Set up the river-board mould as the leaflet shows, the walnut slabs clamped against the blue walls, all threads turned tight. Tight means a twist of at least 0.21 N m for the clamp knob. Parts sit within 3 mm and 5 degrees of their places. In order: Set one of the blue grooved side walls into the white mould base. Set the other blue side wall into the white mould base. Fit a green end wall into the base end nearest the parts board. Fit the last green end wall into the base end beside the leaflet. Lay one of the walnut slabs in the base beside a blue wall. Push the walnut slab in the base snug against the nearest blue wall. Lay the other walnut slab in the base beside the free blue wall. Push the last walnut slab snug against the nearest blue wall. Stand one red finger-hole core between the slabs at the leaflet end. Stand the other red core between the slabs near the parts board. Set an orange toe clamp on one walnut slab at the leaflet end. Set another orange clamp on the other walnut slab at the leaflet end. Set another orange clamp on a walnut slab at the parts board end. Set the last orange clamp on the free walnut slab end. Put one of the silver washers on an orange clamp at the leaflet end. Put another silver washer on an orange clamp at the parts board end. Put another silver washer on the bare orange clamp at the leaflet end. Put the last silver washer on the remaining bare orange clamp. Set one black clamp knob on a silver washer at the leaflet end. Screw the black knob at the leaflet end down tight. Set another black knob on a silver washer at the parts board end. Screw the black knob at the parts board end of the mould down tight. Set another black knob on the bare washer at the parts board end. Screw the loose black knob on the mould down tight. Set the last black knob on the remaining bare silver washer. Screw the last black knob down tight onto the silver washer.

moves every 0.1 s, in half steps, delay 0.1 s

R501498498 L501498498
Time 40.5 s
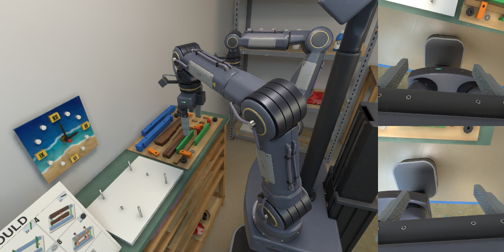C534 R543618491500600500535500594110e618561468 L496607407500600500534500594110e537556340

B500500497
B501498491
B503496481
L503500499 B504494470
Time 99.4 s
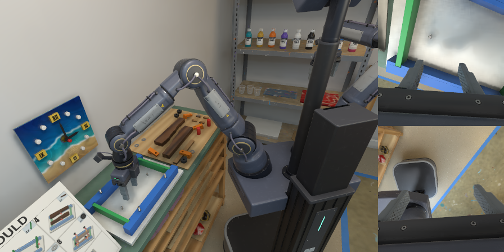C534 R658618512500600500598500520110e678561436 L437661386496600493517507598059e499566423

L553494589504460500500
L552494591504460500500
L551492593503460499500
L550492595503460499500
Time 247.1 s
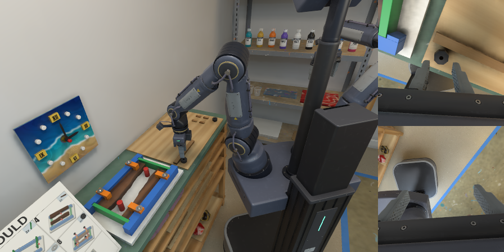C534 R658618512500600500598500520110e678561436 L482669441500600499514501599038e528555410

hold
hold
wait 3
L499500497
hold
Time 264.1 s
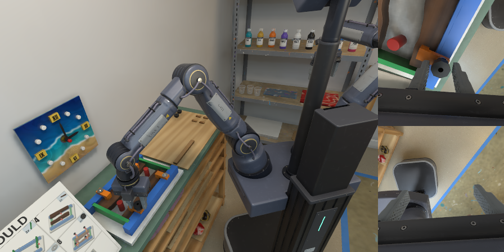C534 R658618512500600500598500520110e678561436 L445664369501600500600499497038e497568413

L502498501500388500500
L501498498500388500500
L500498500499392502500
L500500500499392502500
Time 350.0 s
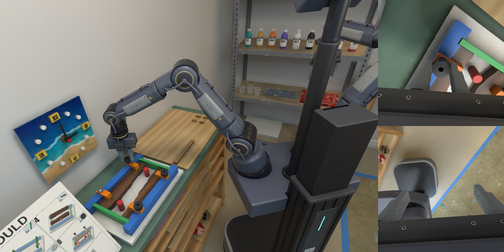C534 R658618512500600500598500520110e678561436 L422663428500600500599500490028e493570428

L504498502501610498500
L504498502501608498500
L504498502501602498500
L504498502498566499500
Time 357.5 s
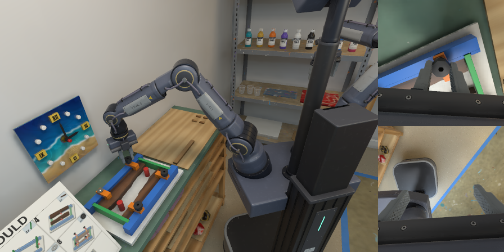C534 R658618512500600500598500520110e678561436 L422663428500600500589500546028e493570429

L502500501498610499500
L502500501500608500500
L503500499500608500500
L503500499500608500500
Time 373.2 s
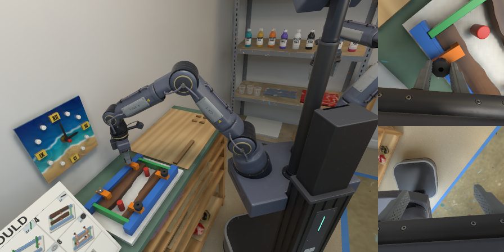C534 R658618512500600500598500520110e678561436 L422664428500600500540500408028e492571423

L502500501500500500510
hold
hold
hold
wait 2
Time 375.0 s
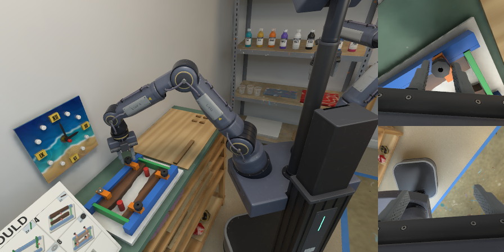C534 R658618512500600500598500520110e678561436 L422664428500600500586500551038e492570428

L501498498500390500500
L502500496500390500500
L501498498500390500500
L503498499500392500500
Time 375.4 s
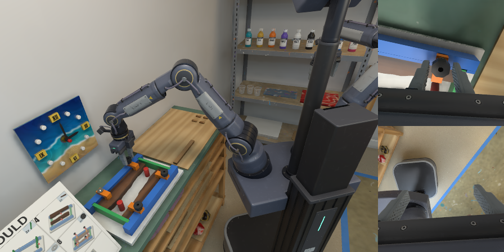C534 R658618512500600500598500520110e678561436 L422664428500600500524500597038e492571431

L502498501500392500500
L503500499500392500500
L500498500500392500500
L501498498500392500500e499506526
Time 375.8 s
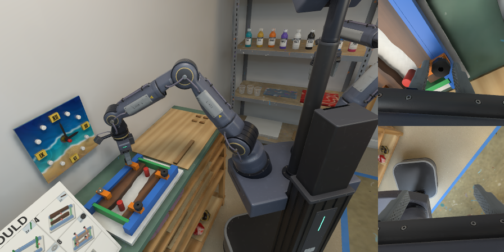C534 R658618512500600500598500520110e678561436 L422664428500600500448500585038e492571435

L501498498500392500500
L503498499500392500500
L501498498500390500500
L501498498499392502500
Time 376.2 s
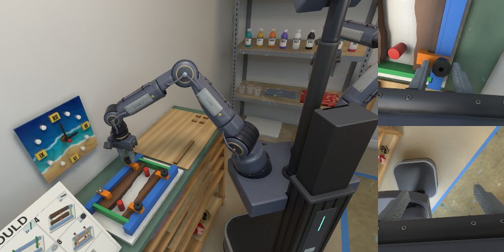C534 R658618512500600500598500520110e678561436 L422664428501600500403500524038e492572440

L501500498499392502500
L503500499500422500500
L503498499500464500500
hold
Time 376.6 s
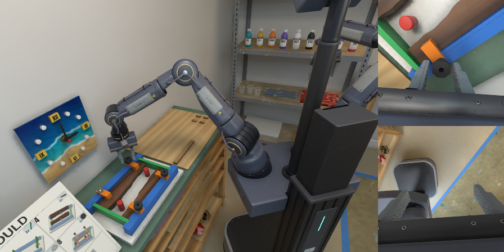C534 R658618512500600500598500520110e678561436 L422664428500600500408500462038e492574444

hold
hold
hold
L501500498500500500461
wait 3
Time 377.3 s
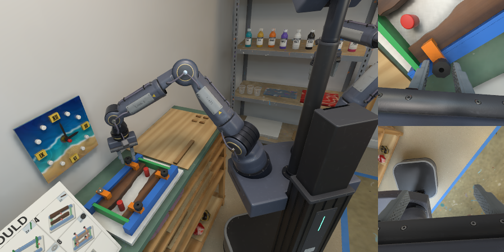C534 R658618512500600500598500520110e678561436 L422664428500600500408500460038e492574445

hold
hold
L502498501500514500500
L502498501501554498500
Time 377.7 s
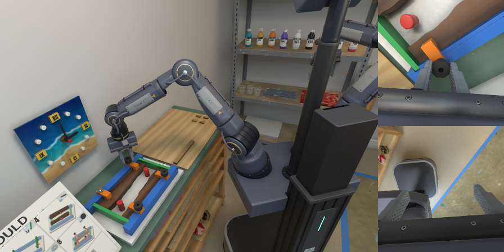C534 R658618512500600500598500520110e678561436 L422664428500600500408500461028e492574445

L502498501501590498500
L503498499501606498500
L503498499501610498500
L503498499501610498500
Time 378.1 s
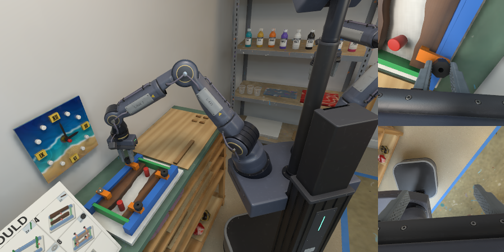C534 R658618512500600500598500520110e678561436 L422664428500600500402500522028e492573441

L503498499501612498500
L502498501501610498500
L502498501501608498500
L503498499501608498500
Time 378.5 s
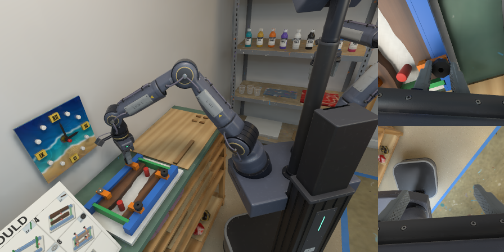C534 R658618512500600500598500520110e678561436 L422664428500600500446500584028e492571436

L503498499499610497500
L503498499498610499500
L503498499498610499500
L503498499498612499500
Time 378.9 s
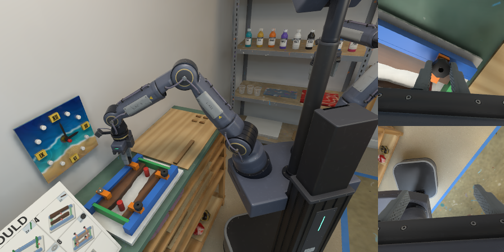C534 R658618512500600500598500520110e678561436 L422664428500600500522500598028e492571432

L503498499498610499500
L503498499498608499500
L503498499498610499500
L503498499498610499500
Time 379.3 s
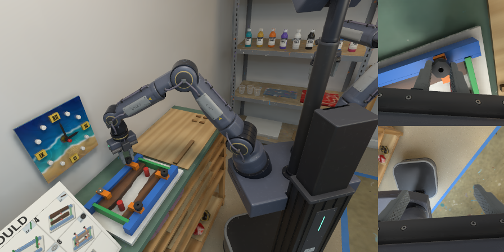C534 R658618512500600500598500520110e678561436 L422664428500600500584500554028e492571429

L503498499500610500500
L503498499500610500500
L503498499500610500500
L503498499500608500500
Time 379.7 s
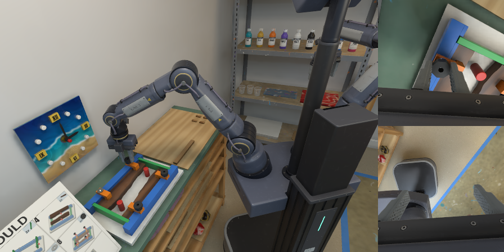C534 R658618512500600500598500520110e678561436 L422664428500600500597500477028e492571426

L503498499500608500500
L503498499500612500500
L502498501500596500500
L502498501500558500500
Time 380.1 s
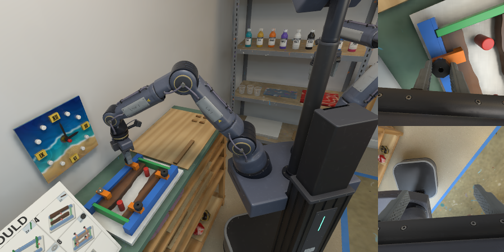C534 R658618512500600500598500520110e678561436 L422664428500600500554500416028e492571424

L503498499500520500500
hold
hold
L503498499500500500510
hold
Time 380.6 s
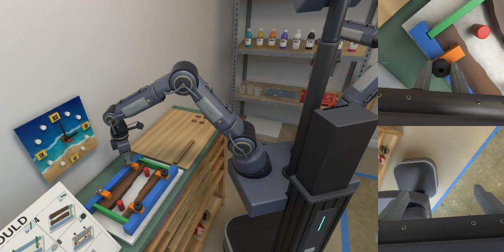C534 R658618512500600500598500520110e678561436 L422664428500600500539500408028e492571423

hold
hold
L500498500500488500500
L500498500500448500500
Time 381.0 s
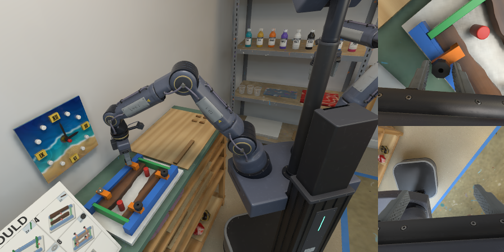C534 R658618512500600500598500520110e678561436 L422664428500600500539499408038e492571423

L503498499500410500500
L503498499500392500500
L503498499499392502500
L500500500499390502500
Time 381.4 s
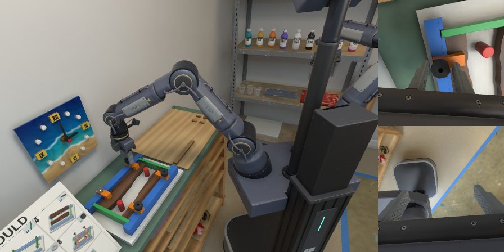C534 R658618512500600500598500520110e678561436 L422664428501600500580499440038e492571425

L501500498500390500500
L501498498500390500500
L503498499500390500500
L502498501500392500500
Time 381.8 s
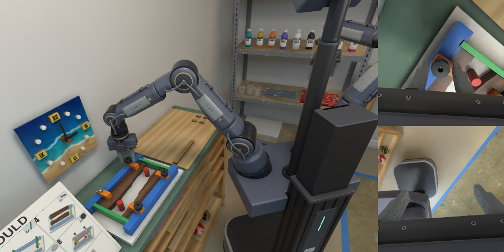C534 R658618512500600500598500520110e678561436 L422664428500600500599500515038e492571428

L501500498500390500500
L500498500500388500500
L502498501500392500500
L503498499500392500500
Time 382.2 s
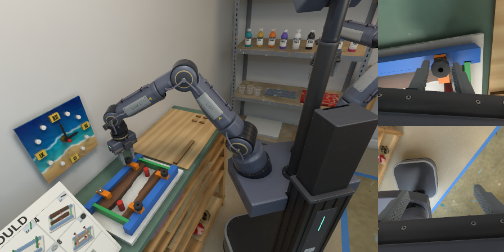C534 R658618512500600500598500520110e678561436 L422664428500600500559500581038e492571430

L503500499500392500500
L501498498500392500500
L501498498500390500500
L501498498500388500500
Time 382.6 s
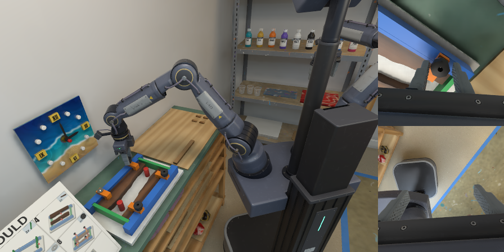C534 R658618512500600500598500520110e678561436 L422664428500600500486500599038e492571434

L503500499500390500500
L503498499500390500500
L503498499500404500500
L501498498500442500500
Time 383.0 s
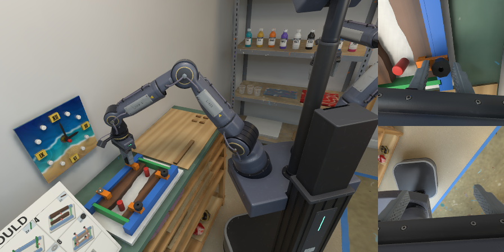C534 R658618512500600500598500520110e678561436 L422664428500600500420500559038e492572437

hold
hold
L502498501499500502461
hold
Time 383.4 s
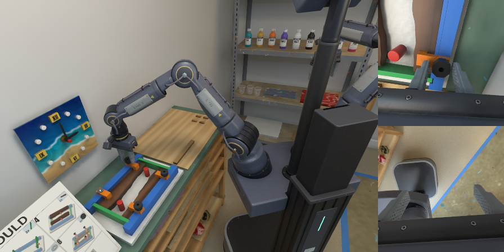C534 R658618512500600500598500520110e678561436 L422664428501600500407500537038e492572439

hold
hold
L502500496500502500500
L502500496501534498500
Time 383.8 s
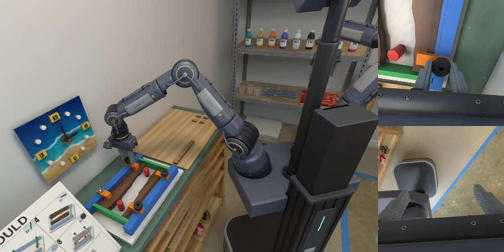C534 R658618512500600500598500520110e678561436 L422664429500600500407500537029e492572439

L502500496501576498500
L501500498500604500500
L501500498500614500500
L501500498498612499500
